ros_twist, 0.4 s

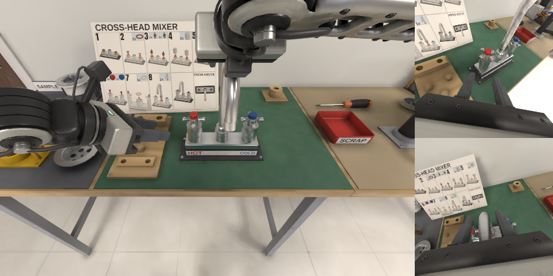R 461 -48 272, 82 -1 -58, -1 -100 0, 50. L 416 103 141, 56 -58 -59, -72 -69 0, 40. Base. Head -1 44. Camera 122 -1 398, 72 -1 -69, -2 -100 0

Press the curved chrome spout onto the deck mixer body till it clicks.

right_twist: {linear: {x: -0.077, y: 0.004, z: 0.091}, angular: {x: 0.00, y: 0.00, z: 0.00}}
right_gripper: {position: 0.050}
left_twist: {linear: {x: 0.000, y: 0.000, z: 0.000}, angular: {x: 0.00, y: 0.00, z: 0.00}}
left_gripper: {position: 0.040}
cmd_vel: {linear: {x: 0.000, y: 0.000}, angular: {z: 0.000}}
head: {pan: 0.00, tilt: 0.00}
